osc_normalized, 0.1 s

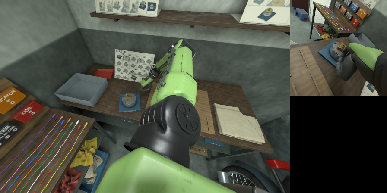R 298 -570 130, -2 3 -100, 76 65 0, 2, tips 18 33 106, 19 56 109, 7 44 63, -10 42 56. Base. Head -66 52. Camera 80 -69 752, 25 -56 -79, -91 -41 0

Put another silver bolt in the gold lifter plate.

[0.077, 0.079, 0.046, -0.011, -0.010, 0.111, 1.00, 0.000, 0.000, 0.000, 0.000, 0.000, 0.000, 0.000, 0.000, 0.000, 0.000, 0.000, 0.000, 0.000, 0.000, 0.000, 0.000, 0.000]
